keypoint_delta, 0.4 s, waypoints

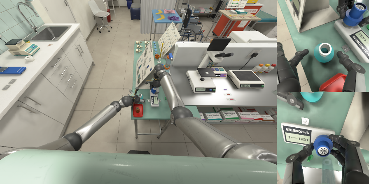R 144 697 529, 0 100 -2, -24 2 97, 45, tips 0 -31 145, 23 25 146, 0 32 147, -23 22 145. L 9 732 476, 38 71 60, 85 -1 -53, 79, tips 0 49 145, 23 -103 129, 0 -48 147, -23 -103 129. Base. Camera 760, 0 81 59, 100 0 0

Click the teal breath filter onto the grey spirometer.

R499501500507500496500500504t500499500i500500501m500501501r500500500 L501500500483501510514500491t500489500i500500500m500510500r500500500
